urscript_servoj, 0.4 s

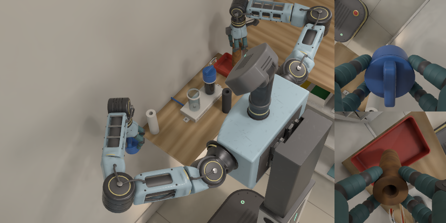R joints 113 85 -115 107 -89 88 56, 416 -421 1005, 0 0 -100, -83 56 0, 18, tips 19 -17 130, 19 17 131, -19 17 130, -19 -16 130. L joints 120 61 -114 116 -76 87 92, 422 245 1065, 0 0 -100, 76 65 0, 42, tips 19 28 131, 19 -29 131, -19 -29 131, -19 28 131. Torso joints 739. Base. Camera -308 690 2407, 43 -38 -82, -76 -65 -10
servoj([1.9770, 1.4821, -2.0003, 1.8714, -1.5473, 1.5350, 0.9752]) # right
rq_move(214) # right
set_thumb([0.019, -0.017, 0.130]) # right
set_index([0.019, 0.017, 0.131]) # right
set_middle([-0.019, 0.017, 0.130]) # right
set_ring([-0.019, -0.016, 0.130]) # right
servoj([2.1025, 1.0731, -1.9861, 2.0257, -1.3258, 1.5217, 1.5971]) # left
rq_move(160) # left
set_thumb([0.019, 0.028, 0.131]) # left
set_index([0.019, -0.029, 0.131]) # left
set_middle([-0.019, -0.029, 0.131]) # left
set_ring([-0.019, 0.028, 0.131]) # left
set_torso([0.739])
set_base([0.000, 0.000, 0.0000])

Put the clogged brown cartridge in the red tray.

servoj([1.9405, 1.4779, -2.0210, 1.8670, -1.5650, 1.4809, 0.9751]) # right
rq_move(248) # right
set_thumb([0.018, -0.006, 0.127]) # right
set_index([0.020, -0.002, 0.123]) # right
set_middle([-0.019, 0.000, 0.123]) # right
set_ring([-0.019, 0.001, 0.123]) # right
rq_move(194) # left
set_thumb([0.017, 0.014, 0.128]) # left
set_index([0.021, -0.006, 0.124]) # left
set_middle([-0.017, -0.006, 0.124]) # left
set_ring([-0.017, 0.005, 0.124]) # left
set_base([0.000, 0.000, 0.0001])
